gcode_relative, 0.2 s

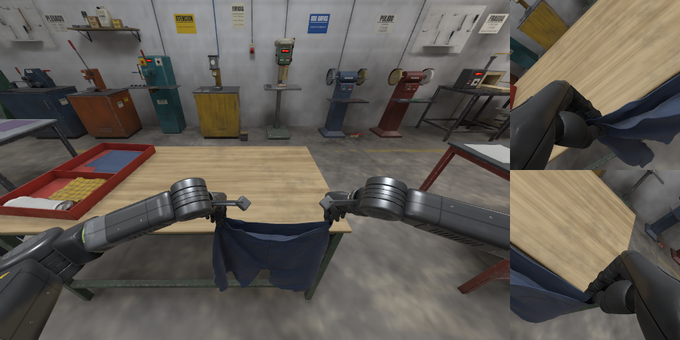R 452 -238 955, 0 0 -100, 100 5 0, 0, tips 10 50 122, 21 45 124, 1 55 128, -13 47 122, -28 49 109. L 452 102 955, 0 0 -100, -100 5 0, 0, tips 16 -39 125, 22 -51 126, 3 -48 125, -12 -47 122, -27 -49 109. Base. Camera 105 -2 1392, 82 -1 -58, -1 -100 0

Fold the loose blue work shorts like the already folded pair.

T1 G91 G1 X0.0 Y-0.5 Z-20.8 A0.0 B0.5 C0.0 S0.0
T2 G91 G1 X0.1 Y0.1 Z-20.7
